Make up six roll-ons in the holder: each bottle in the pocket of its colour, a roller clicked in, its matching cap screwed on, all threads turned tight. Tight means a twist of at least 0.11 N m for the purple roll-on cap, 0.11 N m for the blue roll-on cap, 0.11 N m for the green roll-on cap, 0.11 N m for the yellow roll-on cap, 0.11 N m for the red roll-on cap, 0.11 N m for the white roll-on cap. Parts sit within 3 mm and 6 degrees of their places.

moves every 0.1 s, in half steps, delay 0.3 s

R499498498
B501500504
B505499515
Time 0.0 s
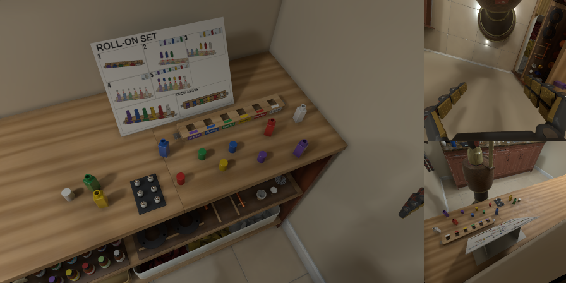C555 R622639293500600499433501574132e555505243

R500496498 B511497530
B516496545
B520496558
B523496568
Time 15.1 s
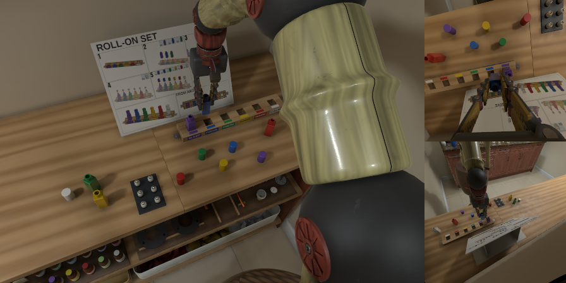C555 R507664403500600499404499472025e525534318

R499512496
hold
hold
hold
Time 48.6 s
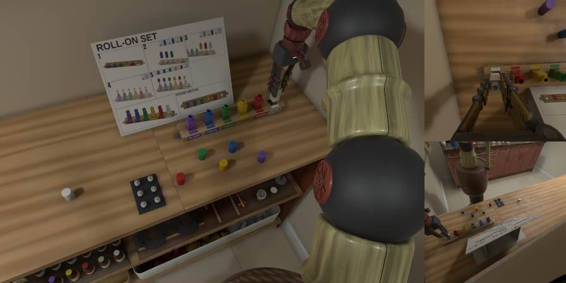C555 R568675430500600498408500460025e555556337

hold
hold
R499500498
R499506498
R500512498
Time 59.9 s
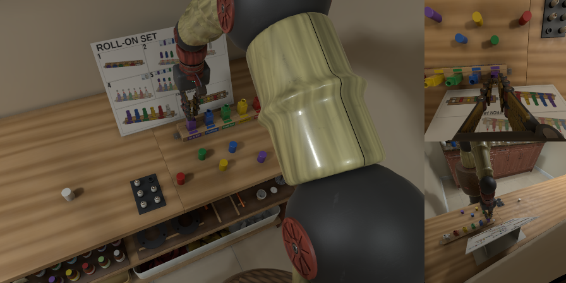C555 R495672398500600499408500461013e518537319

hold
hold
hold
hold
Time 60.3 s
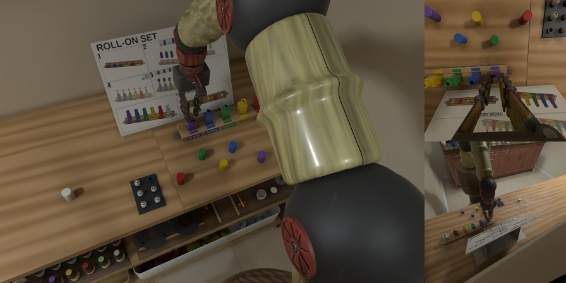C555 R494673398500600499408500461024e518538319

hold
R500482498
R500466492
R490448473
R480444447
R467460421
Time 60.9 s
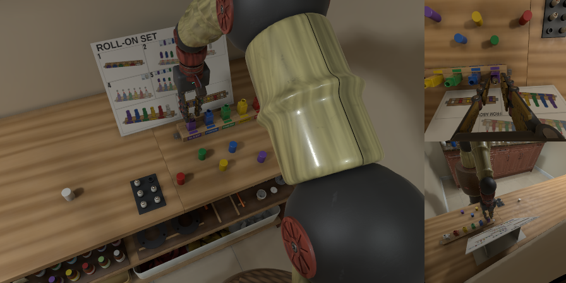C555 R494673398500600499408500461027e518537319

R460488399
R456514390498498500500
R455524393
R455532395
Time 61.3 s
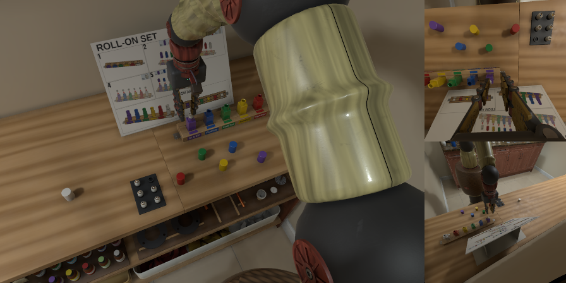C555 R490663389500600500408500461027e518529310

R457536396
R458538396
R460542399
R463544410
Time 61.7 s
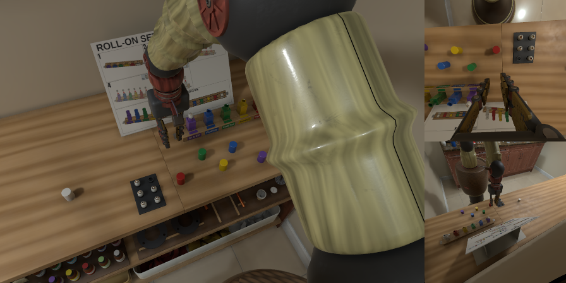C555 R481668368501600500408500460027e513524300

R471544429
R484538457
R495528480500498502500
R501514494
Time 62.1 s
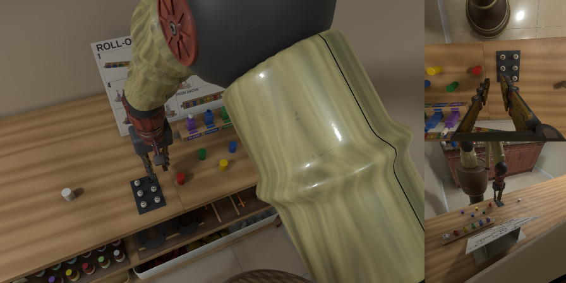C555 R472677348501600500408501460027e507525293

hold
R500496498
hold
hold
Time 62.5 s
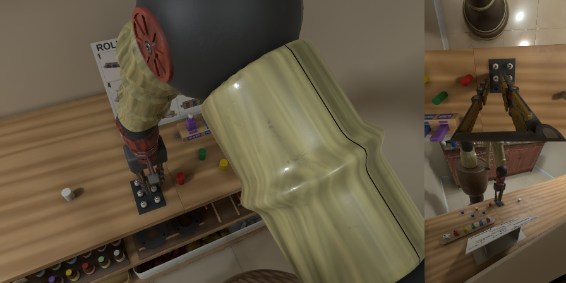C555 R470684342500600499409500459027e504527294

hold
R500508500
R500520500
R500528498
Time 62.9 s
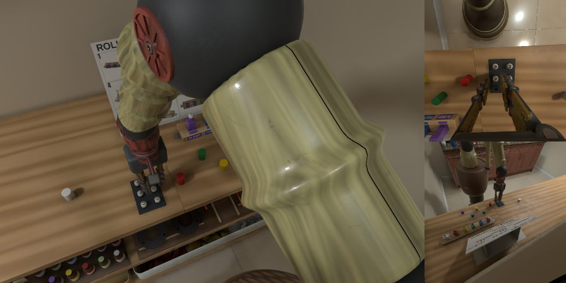C555 R470684342500600499409500459027e504527294

R500524498500500500480
R501514496
R501504496
hold
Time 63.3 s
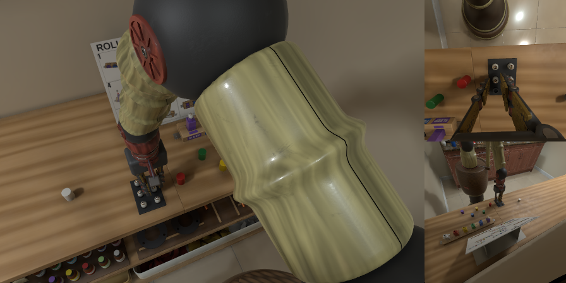C555 R469689342500600499409500459027e502530296

hold
hold
hold
hold
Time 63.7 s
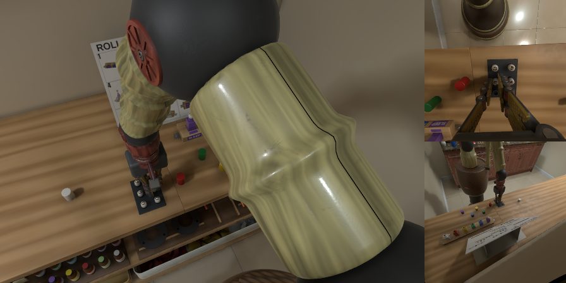C555 R469690342500600499409500459014e502531297

R502484499
R503468503
R517448523
R532440545
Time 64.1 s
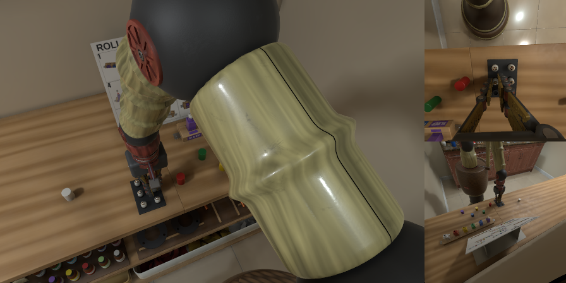C555 R469691342500600499409500459013e502531297

R546442570
R555452582
R559458592
R559462592
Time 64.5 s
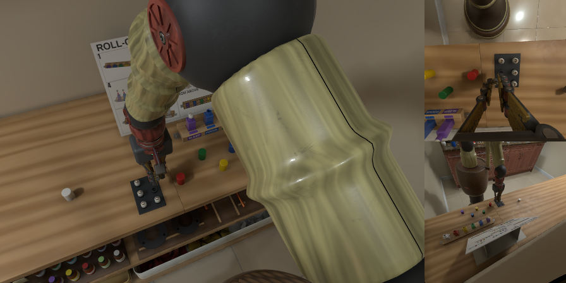C555 R472682347500600499409499459013e506527295

R559466592
R559468592
R561470592
R561472594
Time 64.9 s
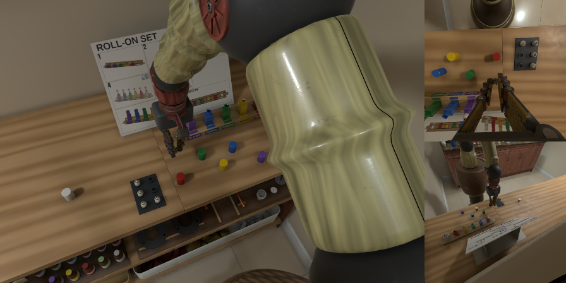C555 R486673368500600498409499459013e514526301

R561476594
R561480592
R554488580
R545498565
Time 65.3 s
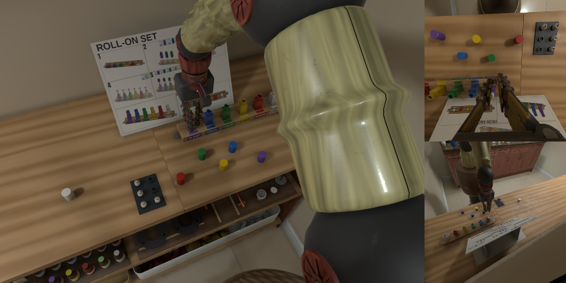C555 R498667387500600498409499459013e520529310

R527510538
R513514516
R502510500
hold
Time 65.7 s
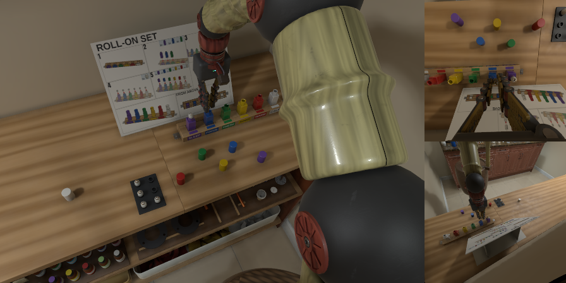C555 R509667404500600498409499459013e525535319

R501496496502500500500
hold
hold
R502504499
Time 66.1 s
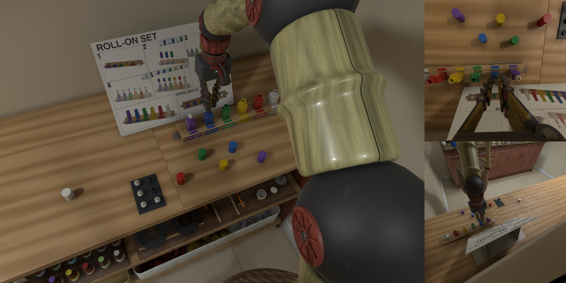C555 R509669405500600499409500459013e526537321

R500510498
R501514496
R500512498
R501512496
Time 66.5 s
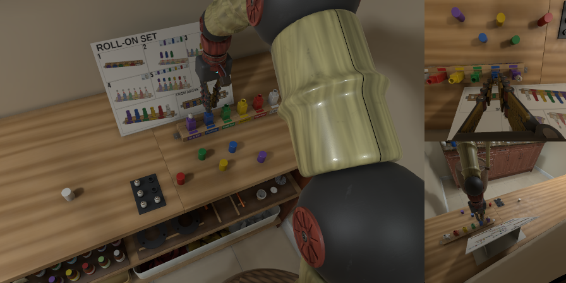C555 R509669405500600499409500459013e526537321

R501514496
R501512496
R503514497
hold
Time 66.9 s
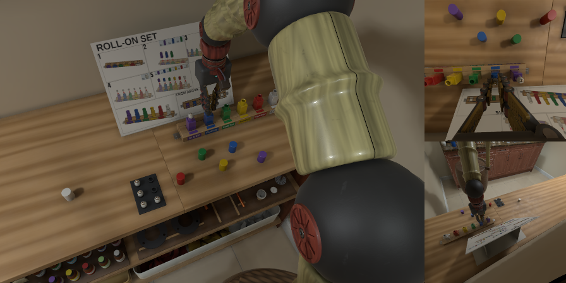C555 R509673405500600499409500459013e526539322

hold
R503506495
R503498495
R501492494
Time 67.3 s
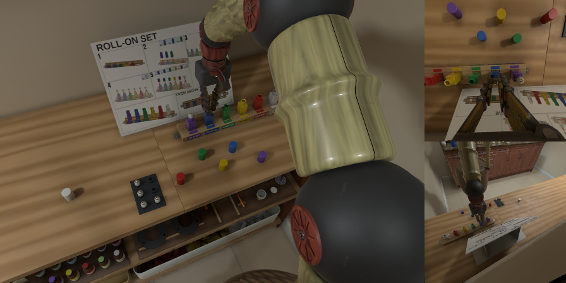C555 R509673405500600500409500459013e525540323

R501488494
hold
hold
R501494496
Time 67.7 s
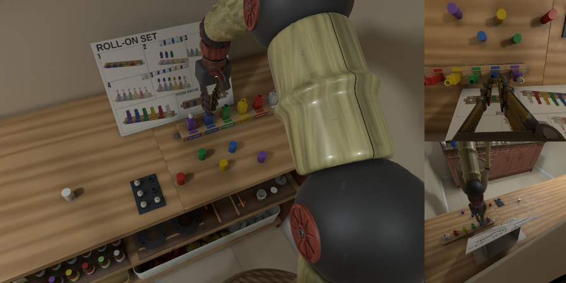C555 R509673405500600499409500459013e526539322

hold
hold
hold
hold
R501494496
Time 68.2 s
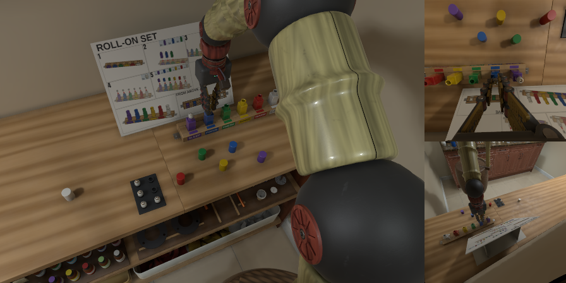C555 R509672405500600500409500459013e526539322

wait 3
R503500497
R503504497500500500514
hold
R501500496
hold
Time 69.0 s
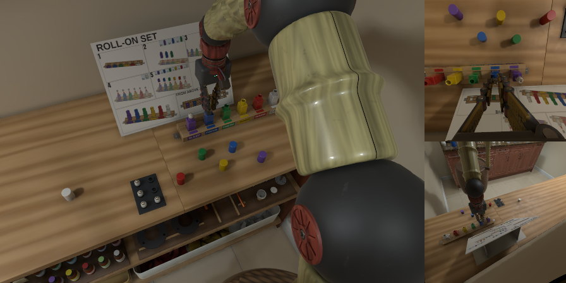C555 R509672405500600500409500459013e526538322

hold
hold
hold
hold
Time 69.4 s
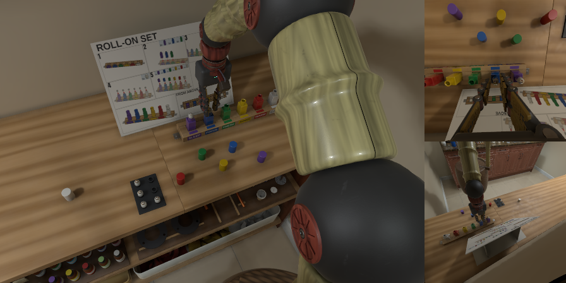C555 R509673405500600500409500459027e526539322

R501482496
R498466493
R485448478
R470444455
R454456430
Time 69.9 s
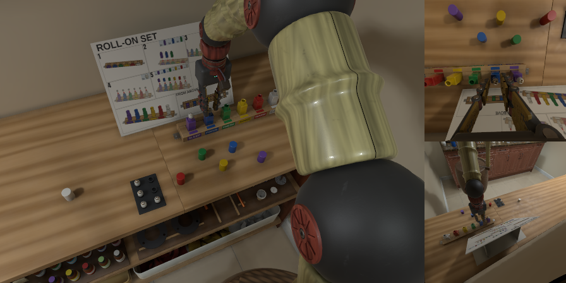C555 R509672405500600499409500459027e526539322

R442480413498502500500
R436502405
R433512406
R435516407
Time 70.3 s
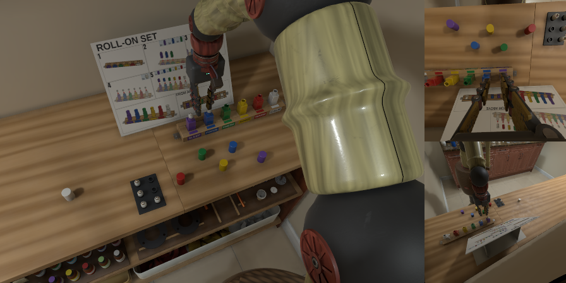C555 R503663397500600500409500459027e524530313

R435518407
R436518405500502502500
R436518405
R435518407
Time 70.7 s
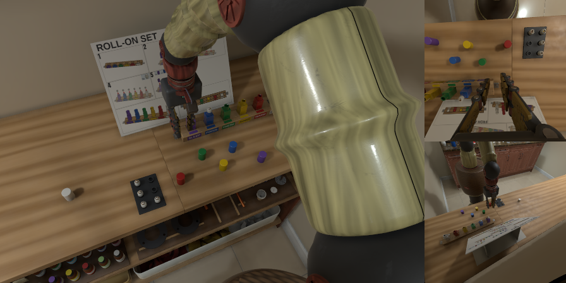C555 R490665378501600500408501460027e517525304

R435522407
R437526409
R440532412498502501500
R451540425
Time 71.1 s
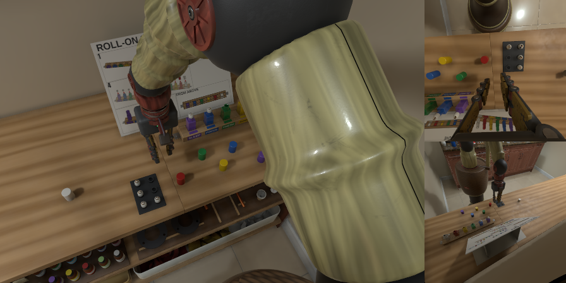C555 R474670357501600500408501461027e511523296

R463546445
R479542468
R493530488
R501512496
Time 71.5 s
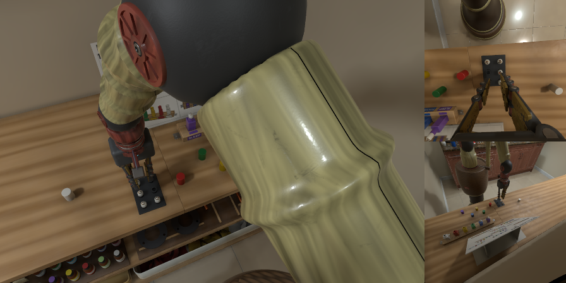C555 R462678340501600500408501462027e503524290

hold
hold
hold
R500510500
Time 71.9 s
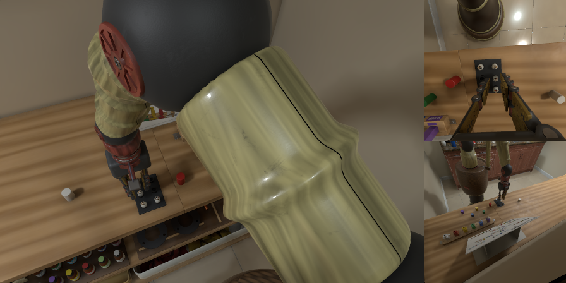C555 R460684338500600499408500462027e499528292

R500524500
R502530500
R500522500502500500480
R500512498
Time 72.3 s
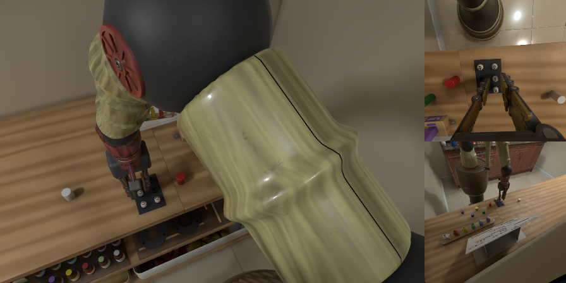C555 R460685338500600499408500461027e499529292

R501506496
R503500497500500500500
hold
hold
